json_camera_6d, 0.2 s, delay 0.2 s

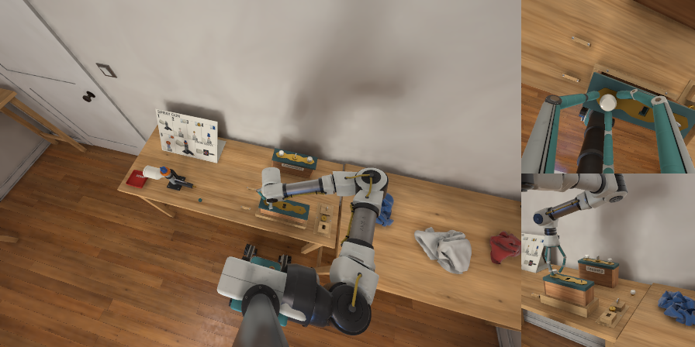R 46 147 1119, 0 44 90, 91 36 -18, 39, tips 0 -26 200, 22 13 200, -22 14 200. Base. Camera 1245, 0 -45 -89
{"arm": {"position": [0.046, 0.147, 1.119], "rotation": [0.405, -0.820, 0.403, 0.914, 0.361, -0.183], "gripper": 0.039, "thumb": [0.000, -0.026, 0.200], "index": [0.022, 0.013, 0.200], "middle": [-0.022, 0.014, 0.200]}, "base": [0.000, 0.000, 0.000]}

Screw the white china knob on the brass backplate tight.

{"arm": {"position": [0.046, 0.148, 1.118], "rotation": [0.453, -0.799, 0.394, 0.891, 0.405, -0.204], "gripper": 0.028, "thumb": [0.000, -0.020, 0.200], "index": [0.017, 0.010, 0.200], "middle": [-0.017, 0.011, 0.200]}, "base": [0.000, 0.000, 0.000]}
